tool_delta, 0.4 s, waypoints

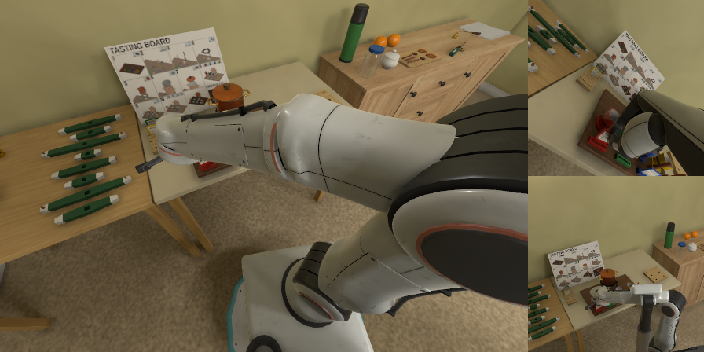R -201 517 452, 10 97 20, -38 -15 91, 0, tips 22 58 176, 24 76 178, 9 64 89, -14 60 80, -31 59 72. Base. Camera 614, 0 82 58, 100 0 0

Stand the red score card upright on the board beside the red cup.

R500500501502499502500t502514495i502486494m500500499r500500500l501500500 B499501500
